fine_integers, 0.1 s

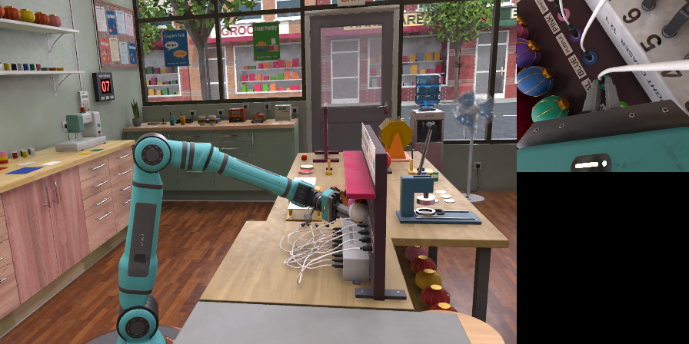R 807 160 134, 85 -49 -20, -2 34 -94, 10. Camera 837 -1277 611, -23 95 -22, 97 23 -4
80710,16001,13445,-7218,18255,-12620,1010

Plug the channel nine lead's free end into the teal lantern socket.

81035,15989,13449,-7222,18255,-12619,8
